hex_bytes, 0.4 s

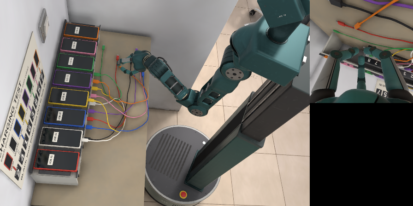R 38 1142 811, -70 68 21, -31 -3 -95, 16, tips 0 -16 153, 14 8 153, -14 8 153. Base. Camera 1228, 15 87 47, 99 -17 0

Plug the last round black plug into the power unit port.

8996AA8409FAA4259CE3E800800800800800800800800800800800800
